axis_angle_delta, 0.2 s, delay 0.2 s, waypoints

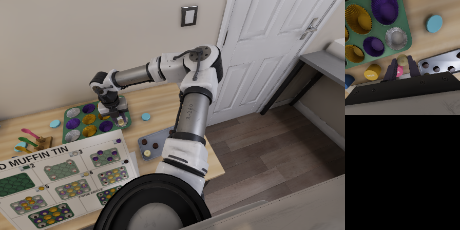R 705 105 102, -1 -1 -100, 1 -100 1, 28. Base. Head -16 52. Camera 242 -21 669, 59 -17 -79, -28 -96 0

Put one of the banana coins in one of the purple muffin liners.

position: 3.2 7.4 -2.0; rotation: -0.72 -0.29 0.63 0.1; gripper: 2.7
base: 0.0 0.0 0.0
